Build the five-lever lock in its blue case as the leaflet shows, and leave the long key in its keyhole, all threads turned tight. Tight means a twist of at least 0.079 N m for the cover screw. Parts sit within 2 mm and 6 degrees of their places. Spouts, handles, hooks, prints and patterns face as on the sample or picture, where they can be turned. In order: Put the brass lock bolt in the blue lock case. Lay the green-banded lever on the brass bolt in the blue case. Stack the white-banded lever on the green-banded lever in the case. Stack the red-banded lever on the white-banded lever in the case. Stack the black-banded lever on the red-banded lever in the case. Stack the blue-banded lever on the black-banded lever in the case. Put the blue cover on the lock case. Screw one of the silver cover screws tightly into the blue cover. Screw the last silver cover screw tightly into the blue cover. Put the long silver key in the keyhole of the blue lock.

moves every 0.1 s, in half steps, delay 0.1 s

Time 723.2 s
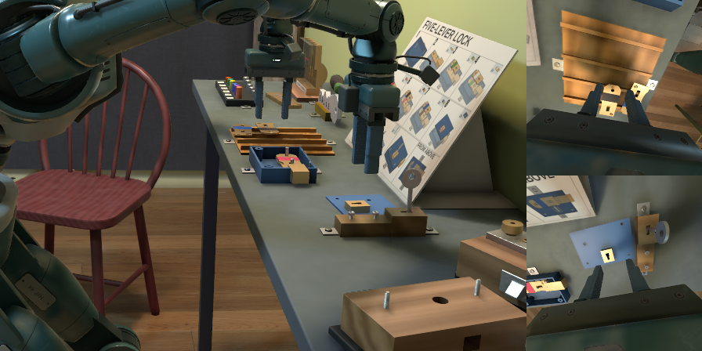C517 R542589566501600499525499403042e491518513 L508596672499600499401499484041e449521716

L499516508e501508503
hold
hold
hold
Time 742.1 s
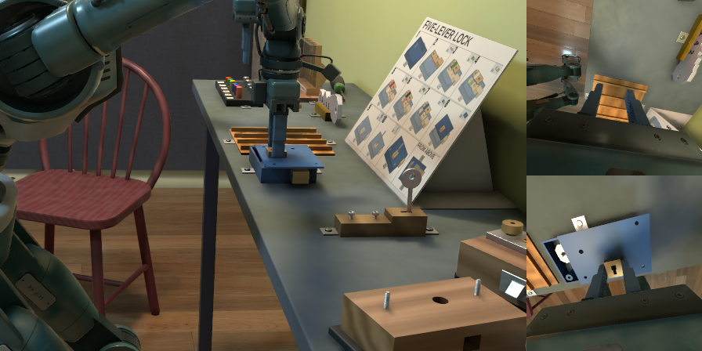C517 R510596607500600499517499401027e494512540 L500573696499600500599501517041e434531727

R493500534
R495500530
R494500526
R496500520
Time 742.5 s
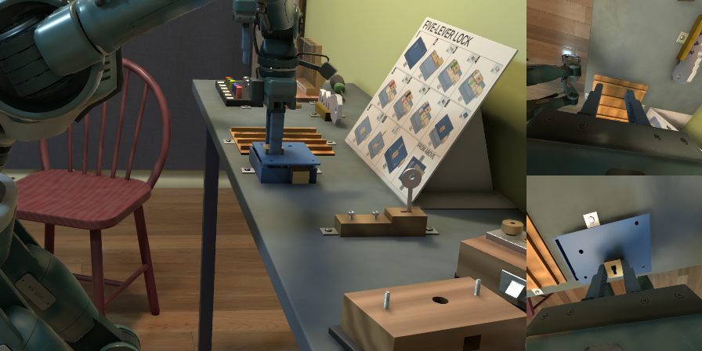C517 R508597614500600499517499401027e495513546 L500573696499600500599501517041e434531727

R497500514
R496498509
R498500506
R499504502
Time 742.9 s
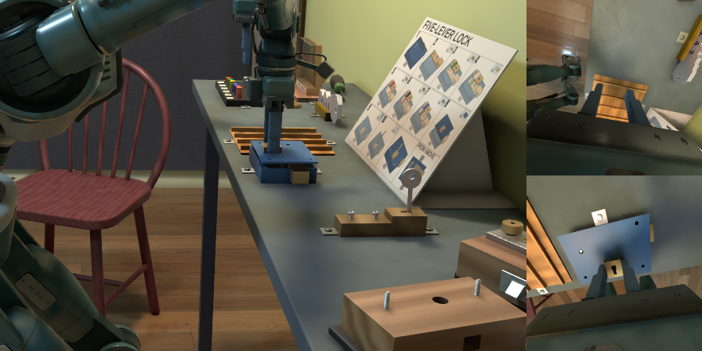C517 R508597617500600499517499401027e495513549 L500573696499600500599501517041e434531727

R500506500
R500508500
R500506500
R500504500
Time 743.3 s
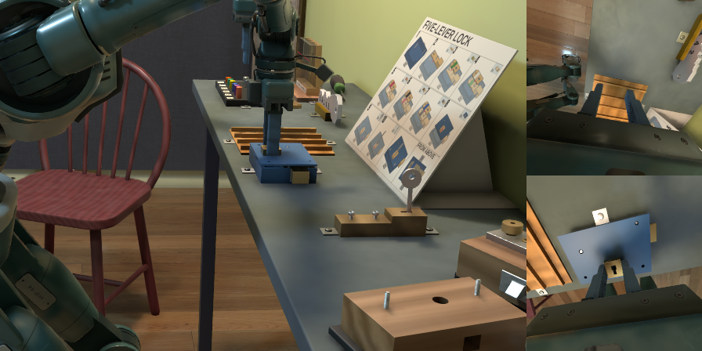C517 R508599618500600499517499401027e495514550 L500573696499600500599501517041e434531727

hold
hold
hold
R500502500500498500510
R500502500500500500505
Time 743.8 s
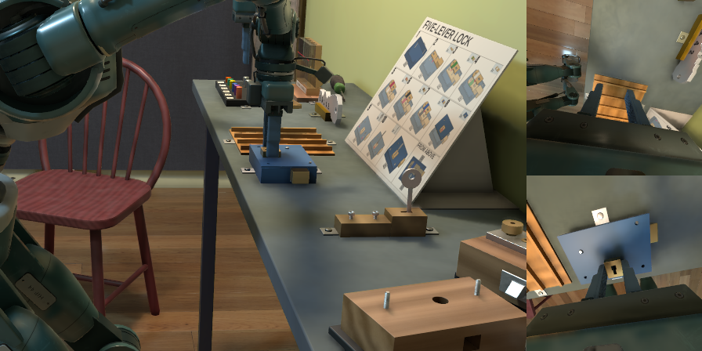C517 R507599618500600499517499401027e495514550 L500573696499600500599501517041e434531727

R500502500500500500500
hold
R500494500
R500482500
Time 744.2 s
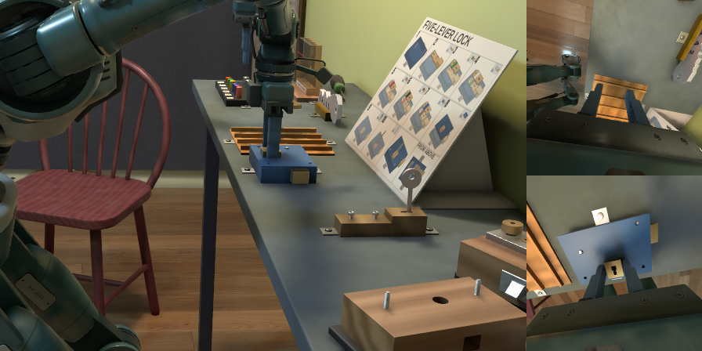C517 R508599618500600499517499401032e495515550 L500573696499600500599501517041e434531727

R505470491500490500500
R514462475500472500500
R524466454500450500500
R534478434500430500500
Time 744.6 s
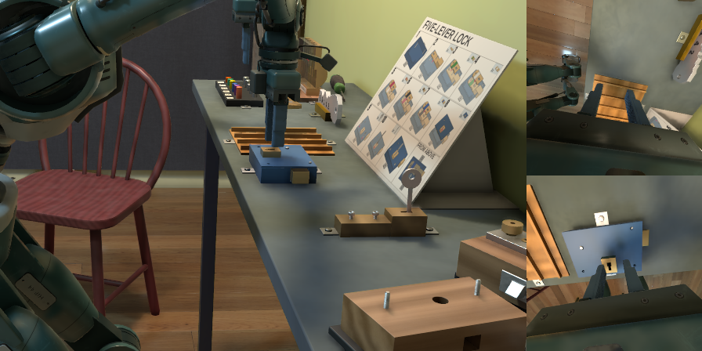C517 R510593614500600499531499405032e495513547 L500573696499600500599501517041e434531727

R540490425500418500487
R540496425499412502500e501520432
R537498433500410500500e498518439
R535500438500410500500
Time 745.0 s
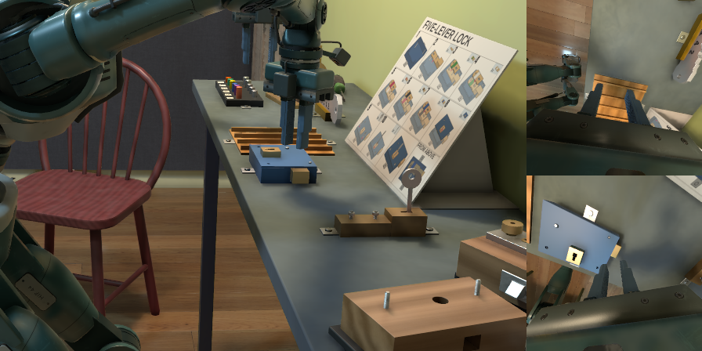C517 R518591599500600499580500439019e495516531 L500573696499600500599501517041e434531727

R532500440500410500500
R532500440500410500500
R531500441500410500500
R531500443500410500500e490516460
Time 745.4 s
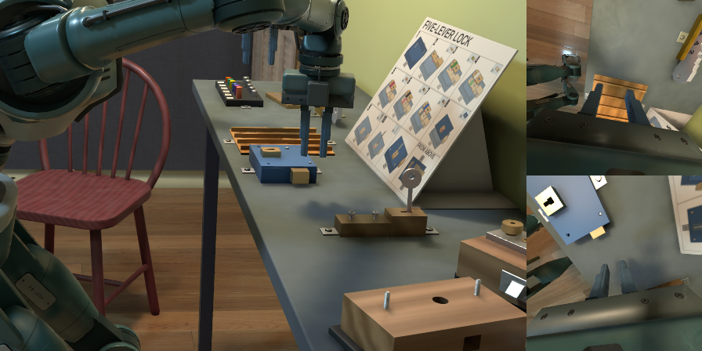C517 R525591585500600500600500502019e495522519 L500573696499600500599501517041e434531727

R531500443500410500500e490514464
R533498442500408500500e490514466
R532498440498410499500
R533500438498410499500
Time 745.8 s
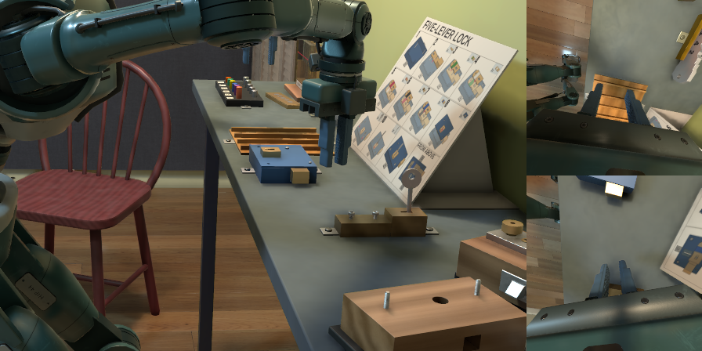C517 R532591573500600500577501564019e492525511 L500573696499600500599501517041e434531727

R536500435498410499500
R540502430498410499500
R538508429498416499500
R538518429500424500500e490514477
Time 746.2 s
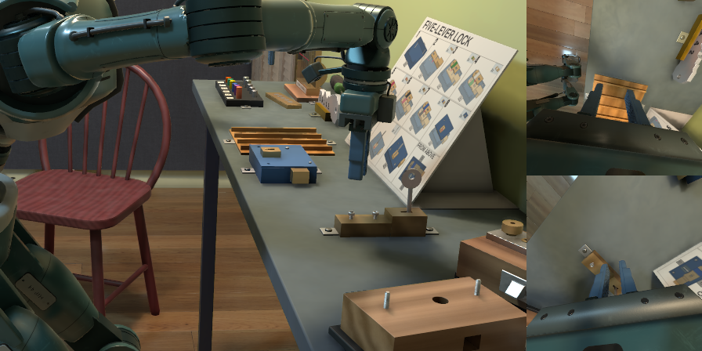C517 R539591558500600499522501598019e490530504 L500573696499600500599501517041e434531727

R531524443500440500500
R517528466498462499500
R507522488498480499500
hold
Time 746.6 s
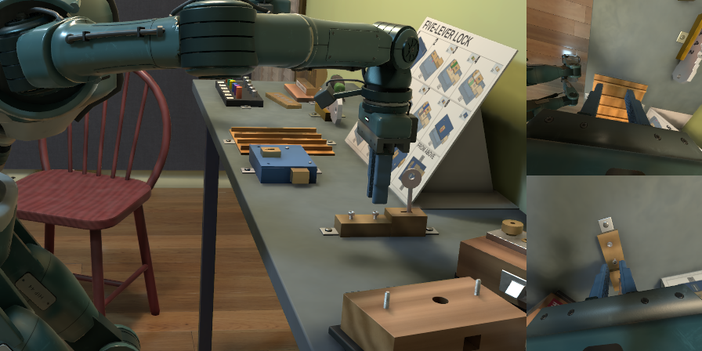C517 R545596548500600498485502599019e488533500 L500573696499600500599501517041e434531727

hold
hold
R500512504
R500522506
R500524504502502501500
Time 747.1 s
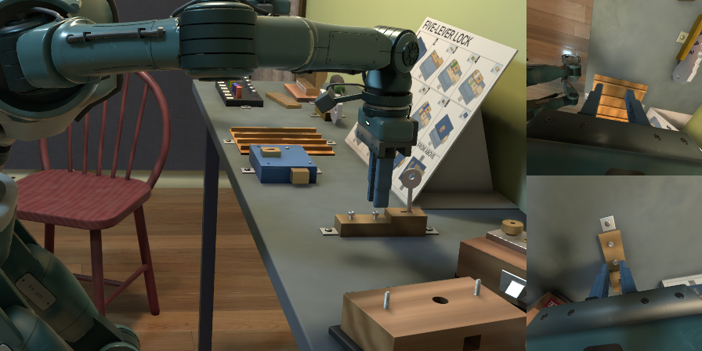C517 R545597548500600498483502598019e489534500 L500573696499600500599501517041e434531727

R500516500
R501508498500500500500
R500502500
hold
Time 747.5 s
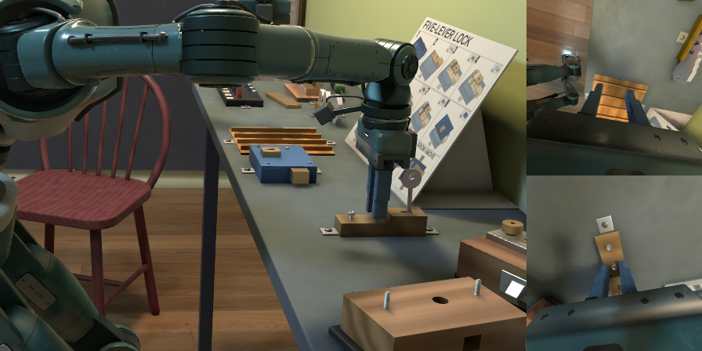C517 R545601548500600499483501599019e489536500 L500573696499600500599501517041e434531727

hold
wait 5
R500502500500500500481
hold
hold
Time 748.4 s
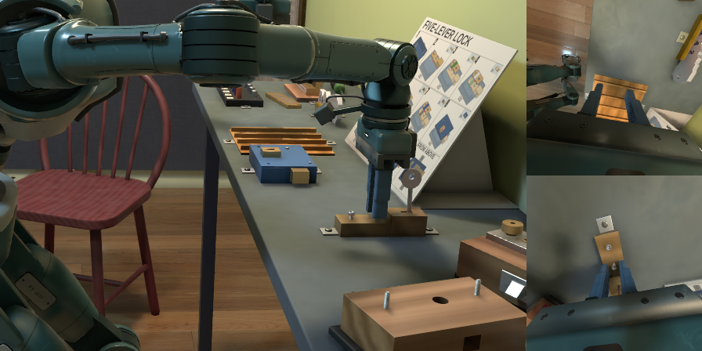C517 R545601549500600498483502599016e489536500 L500573696499600500599501517041e434531727

hold
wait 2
R500496500
R500488500
R500478500
